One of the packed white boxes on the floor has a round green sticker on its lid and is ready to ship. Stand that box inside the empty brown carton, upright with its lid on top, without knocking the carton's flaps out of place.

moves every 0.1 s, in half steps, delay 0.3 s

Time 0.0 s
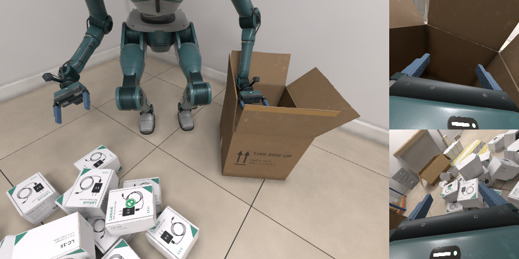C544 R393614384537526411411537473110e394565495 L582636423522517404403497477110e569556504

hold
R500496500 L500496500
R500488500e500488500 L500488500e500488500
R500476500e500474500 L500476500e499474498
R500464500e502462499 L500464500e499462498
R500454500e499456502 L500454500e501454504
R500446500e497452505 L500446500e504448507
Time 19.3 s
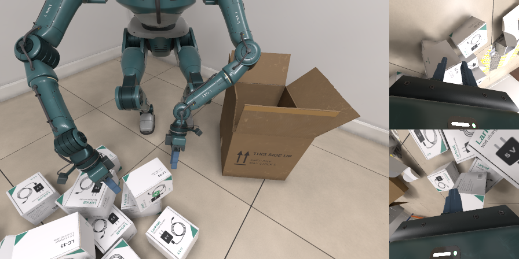C544 R442645328542589482443541571000e385560391 L485652358485585450519453414038e549565414

R435446527500532500500 L482480495518488518540
R433446528500532500500 L484488496518488518540
R433448528501532498500 L483494499518488518500
R436452525501530498500 L485496498515488516500
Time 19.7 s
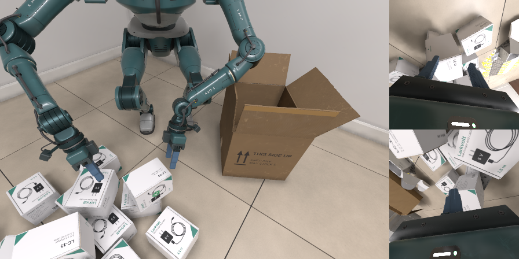C544 R429634332536589473462541583000e367552397 L482646357479589459531467411074e551561412

R461470515500518500500 L484500496515488516500
R485488506 L482502497518488518500
L485504498518488518500
L485504498518488518500
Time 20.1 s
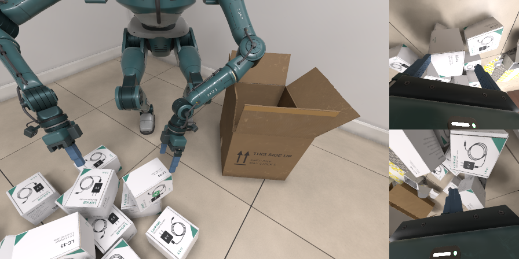C544 R416624337530589466481541589000e354544406 L479645356471590468542482411109e551560411

L485506498517488516500
L482506497517488516500
L482504497518488518500
L484502496515488516500
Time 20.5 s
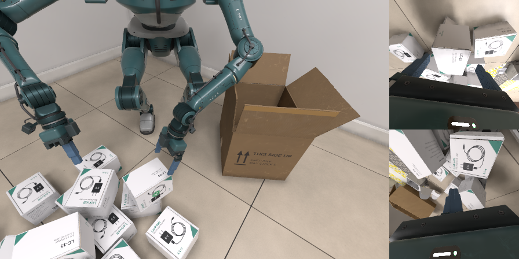C544 R415623338530589466481541589000e352543407 L475646356462590476551499414109e549561410

L489502499509492510500
hold
hold
hold
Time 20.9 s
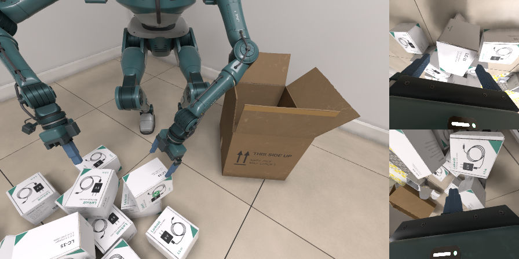C544 R415623338530589466481541589000e352543407 L472647355454587483558515420109e545563411

Le502490491
Le502482485
Le499480482
L498504499
L493518490500502500500e475502493
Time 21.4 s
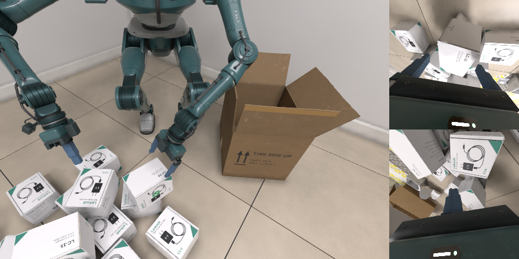C544 R415623338530589466481541589000e352543407 L472647355454587483558515420109e545563410

L487532483e455514496
L483538484
L485534492
L487524499
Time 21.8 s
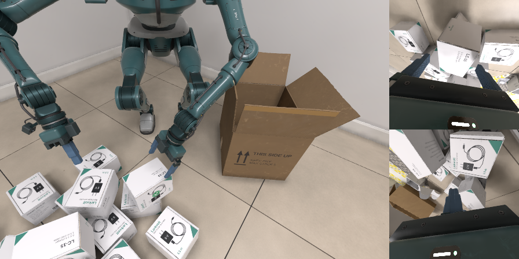C544 R415623338530589466481541589000e352543407 L471648354454587483558515420109e543561408

L490514501500500500500
L490512501
L491514498
L492518494
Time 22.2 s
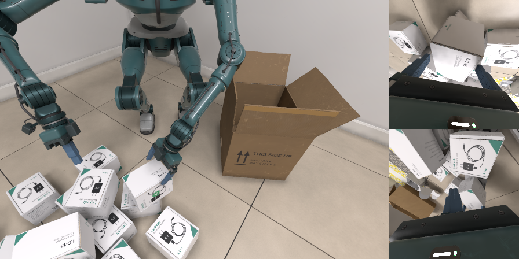C544 R415623338530589466481541589000e352543407 L468655352454587484557515419109e534565409

L490520493
L492518494
L494516495
L497510497
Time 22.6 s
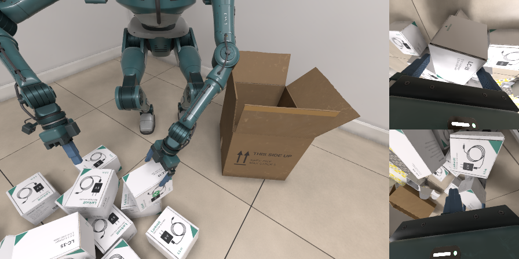C544 R415623338530589466481541589000e352543407 L466658352454587484557515419109e529566410

hold
hold
L500500500500500500490
L500500500500500500490
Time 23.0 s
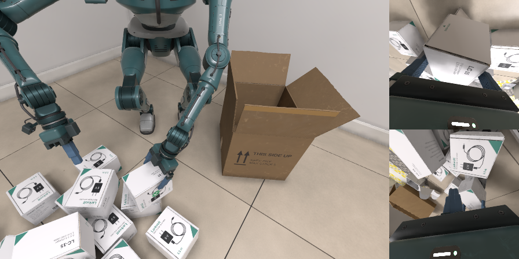C544 R415623338530589466481541589000e352543407 L465661351454587484557515419110e522568411

L500500500500500500490
L500500500500500500490
L500500500500500500490
L500500500500500500490
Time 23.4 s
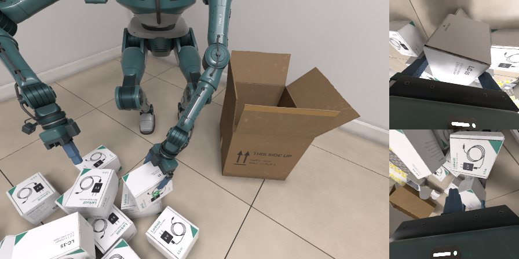C544 R415623338530589466481541589000e352543407 L465661351454587484557515419108e522568411

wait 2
L499488498
L501474498
L503454497
L507438502
L516424504e580454475
L526416503501500502500e583448478
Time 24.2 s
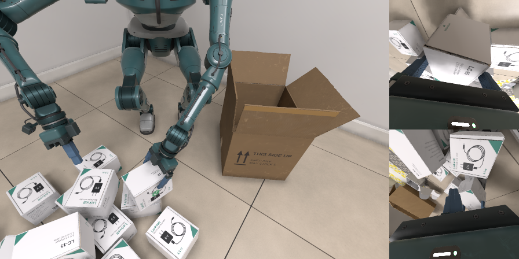C544 R415623338530589466481541589000e352543407 L465659350454587484557515419108e525567410

L533406499505496511500e585452490
L536404494507494519500e582462503
L525434493504496515500
R500500500
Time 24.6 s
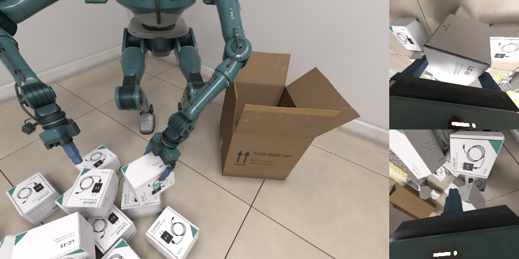C544 R415623338530589466481541589000e352543407 L468645351454587484557515419108e540558405

L498496501501500502500
hold
hold
L517458495503496512500
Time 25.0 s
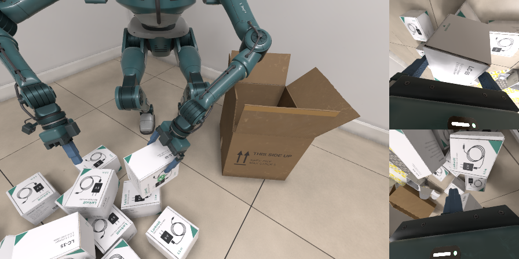C544 R415623338530589466481541589000e352543407 L473631350447583485558523422108e552553406

L533414491508494521500
L546390487509492524500
L544394494509492524500e565470523
L553396495507492525500e565472529
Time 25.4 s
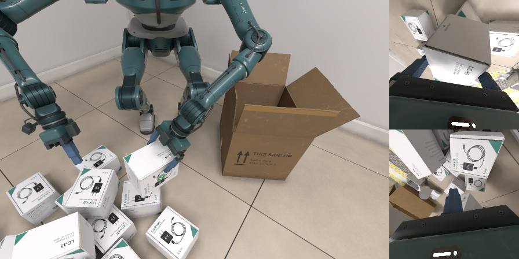C544 R415623338530589466481541589000e352543407 L474629350444582485558525423108e553553406

L556398499507494525500e562474534
L561404503502496520500e561472539
L565408508495500512500
L572410511485506504500
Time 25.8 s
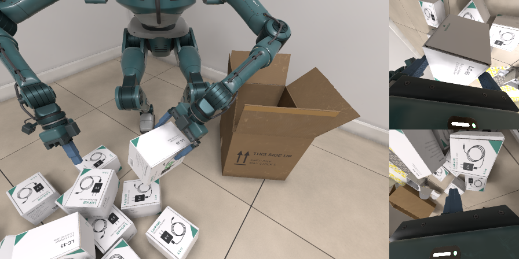C544 R415623338530589466481541589000e352543407 L484607348432572487557540428108e568547412

L575416514476512496500
L580418517471514494500
L580422519471514494500
L581428522474514495500
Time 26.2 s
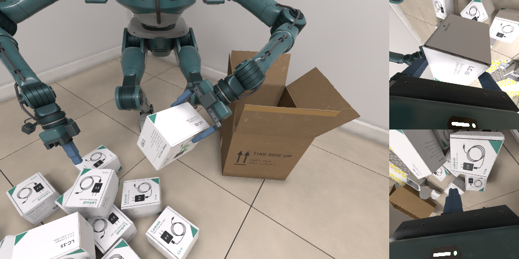C544 R415623338530589466481541589000e352543407 L497587350426565484553543427108e580540420

L584430526473514493500e543462563
L585434530473512493500
L585438536471512494500
L586446544471514494500
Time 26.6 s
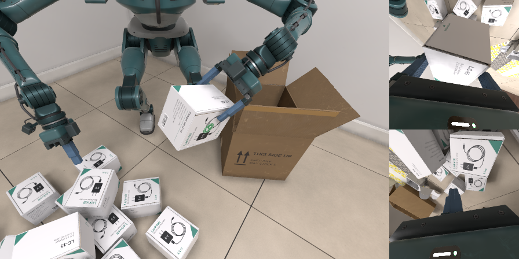C544 R415623338530589466481541589000e352543407 L514571354427565478547524415108e591533432

L587454550473514493500
L589464556476508488500
L591472561476502482500
L588482566479498479500
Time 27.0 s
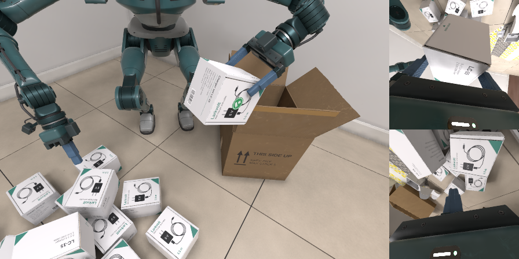C544 R415623338530589466481541589000e352543407 L532558361428563472539504408108e598526447

L587492571481496476500
L584500576481494476500
L579508579483494476500
L578514582483494476500e466448607
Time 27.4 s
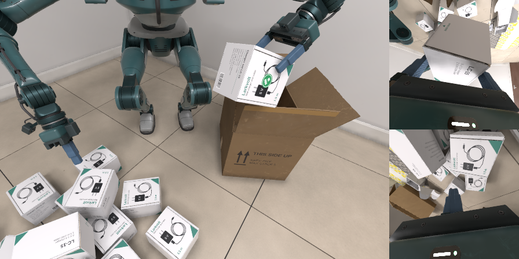C544 R415623338530589466481541589000e352543407 L551552374435566463536483408108e602518468

L575520580483494476500e459458603
L571528580481494476500
L567540581480494474500
L562550578480494473500
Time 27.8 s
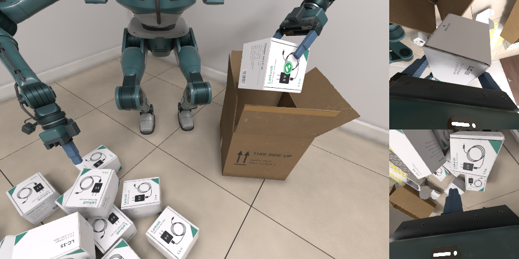C544 R415623338530589466481541589000e352543407 L568554390449571451535465413108e597505492

L557560575482492472500
L545574568493484477500
L535588563503478482500
L522598554507474488500
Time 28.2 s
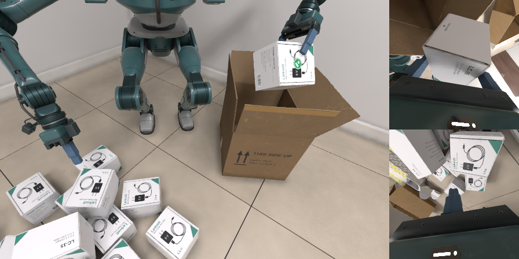C544 R415623338530589466481541589000e352543407 L582561407465571439531447421108e587500511

L513604544507474490500
L501606533507476490500
L495608526507478490500
L492608521507478490500e568490383
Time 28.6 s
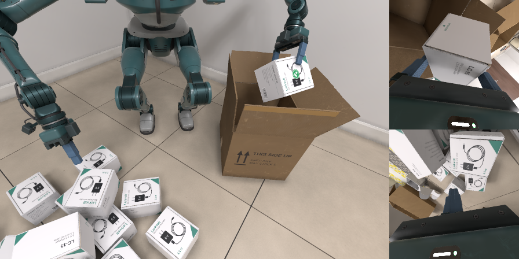C544 R415623338530589466481541589000e352543407 L590579420484573434534441427108e581499518

L493610519507476490500e564526384
L497614520507474490500
L499604517507478490500
L499566511506486492500
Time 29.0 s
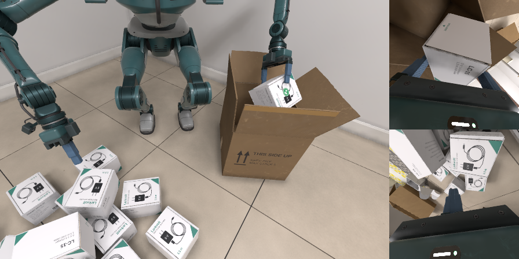C544 R415623338530589466481541589000e352543407 L589602425500577436542442430108e591496502

hold
hold
hold
hold
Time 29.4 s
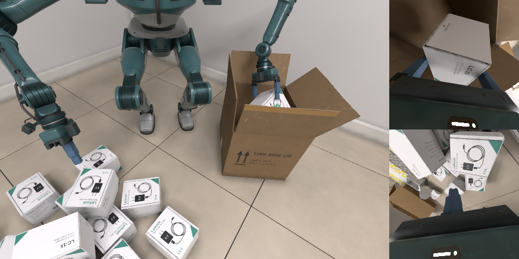C544 R415623338530589466481541589000e352543407 L589622429515580442548443434108e599510486

hold
hold
L499498498498500501500
hold
hold
